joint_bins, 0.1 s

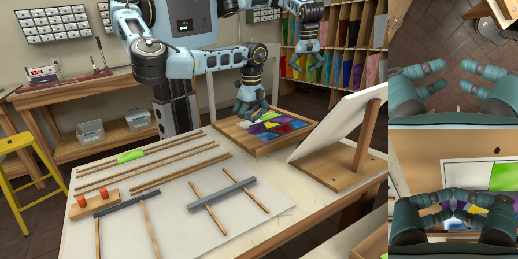R joints 58 19 -85 96 62 -88 2, 389 -10 894, -4 0 -100, 28 96 -1, 0, tips 19 -8 109, 19 8 109, -19 8 109, -19 -8 108. L joints 107 77 -124 118 -95 73 -109, 397 332 979, 0 0 -100, -86 -51 0, 20, tips 19 18 109, 19 -18 109, -19 -18 109, -19 18 109. Torso joints 796. Base. Camera 818 -554 1211, -74 52 -43, 62 77 -13

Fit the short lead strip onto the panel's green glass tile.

128 122 126 124 126 129 130 0 128 128 128 128 128 128 128 128 128 128 128 128 128 128 128 128 128 128 128 45 128 128 128 128 128 128 128 128 128 128 128 128 128 128 128 128
